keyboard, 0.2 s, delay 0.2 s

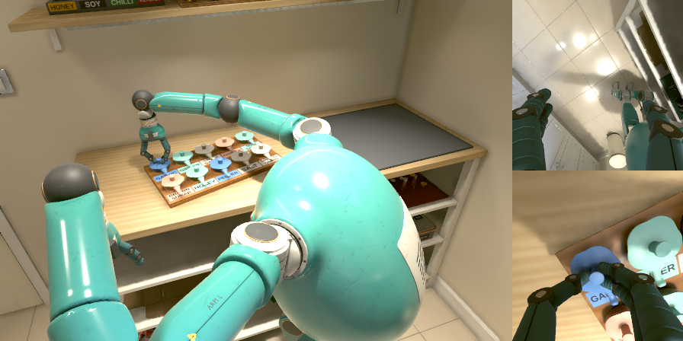R -387 662 1087, 4 100 0, 98 -4 18, 9, tips 0 -18 143, 12 8 145, -12 9 146. L -283 522 403, -1 100 0, 35 0 94, 126, tips 0 75 145, 12 -74 147, -12 -74 147. Base. Camera 1578, -2 56 83, 100 4 0

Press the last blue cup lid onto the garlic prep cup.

R> w1 z22 middle 0 1 0
